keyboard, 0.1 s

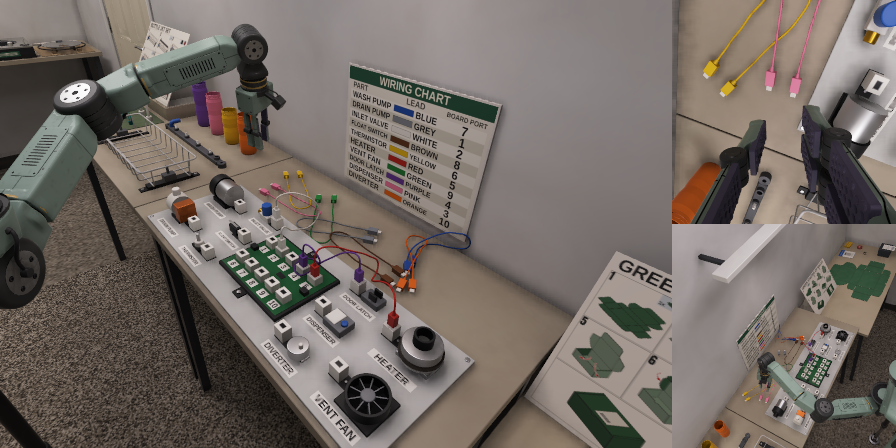R -193 408 993, -1 98 20, -50 16 -85, 30. Base. Camera 1450, 2 57 82, 100 -3 0

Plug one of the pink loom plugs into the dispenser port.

> f13 w1 i1 e1 j3
